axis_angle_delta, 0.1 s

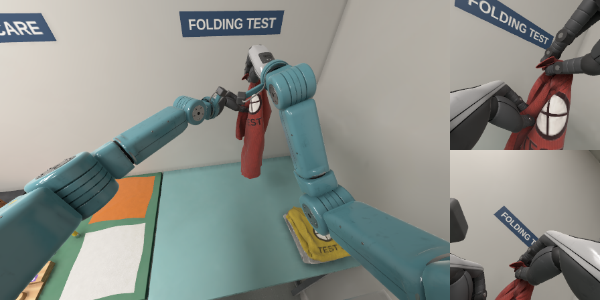R 610 -178 599, 77 0 -64, 64 -1 77, 0, tips 13 34 125, 21 48 125, 3 51 127. L 619 -181 483, -1 -88 -47, -99 7 -12, 0, tips 16 -38 125, 21 -51 126, 4 -45 125. Base. Head -10 42. Camera 103 -15 772, 73 -13 -67, -18 -98 0

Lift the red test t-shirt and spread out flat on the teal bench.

right position: 0.0 -0.2 -0.2; rotation: -0.27 0.61 0.74 1.3; gripper: 0.0; thumb: 0.8 4.2 -2.2; index: -0.3 -2.5 -1.5; middle: 0.2 -1.7 -1.1
left position: 0.0 0.5 0.2; rotation: 0.44 -0.88 0.20 1.3; thumb: 0.4 -4.0 -2.3; index: -0.4 2.9 -1.6; middle: 0.1 1.2 -0.7
base: 0.0 0.0 0.0
